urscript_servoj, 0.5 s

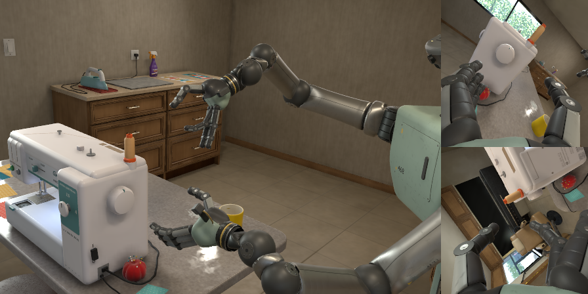R joints 98 40 -65 92 -62 -18 -54, 744 -105 432, 78 42 -47, -54 6 -84, 54, tips 0 -38 145, 23 103 129, 0 34 147, -23 103 129. L joints 36 -6 25 86 -72 -29 141, 749 104 251, 72 -70 -2, -58 -60 55, 110, tips 0 64 145, 23 -62 147, 0 -63 147, -23 -63 147. Torso joints 656. Camera 723 1012 719, -7 -95 -32, -100 6 5
servoj([1.7085, 0.6908, -1.1377, 1.6095, -1.0762, -0.3060, -0.9424]) # right
rq_move(146) # right
set_thumb([0.000, -0.038, 0.145]) # right
set_index([0.023, 0.103, 0.129]) # right
set_middle([0.000, 0.034, 0.147]) # right
set_ring([-0.023, 0.103, 0.129]) # right
servoj([0.6274, -0.1071, 0.4410, 1.4998, -1.2525, -0.5098, 2.4675]) # left
rq_move(33) # left
set_thumb([0.000, 0.064, 0.145]) # left
set_index([0.023, -0.062, 0.147]) # left
set_middle([0.000, -0.063, 0.147]) # left
set_ring([-0.023, -0.063, 0.147]) # left
set_torso([0.656])

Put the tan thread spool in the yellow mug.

servoj([1.8866, 0.4937, -1.4641, 1.3753, -0.9739, -0.3417, -1.9810]) # right
set_thumb([0.000, -0.036, 0.145]) # right
set_middle([0.000, 0.035, 0.147]) # right
servoj([0.5921, -0.0631, 0.3968, 1.5574, -1.2413, -0.4658, 2.5128]) # left
set_thumb([0.000, 0.065, 0.145]) # left
set_middle([0.000, -0.064, 0.147]) # left
set_ring([-0.023, -0.062, 0.147]) # left
